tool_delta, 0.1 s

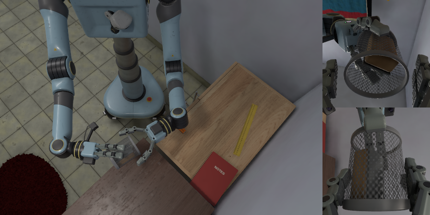R -124 809 154, 99 0 -11, 0 -100 0, 80. L -113 807 173, -83 -9 -55, 55 0 -83, 104. Camera 1139, 1 92 38, 100 -1 0

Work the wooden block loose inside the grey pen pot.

R500501500500500500476 L500500496500495500500
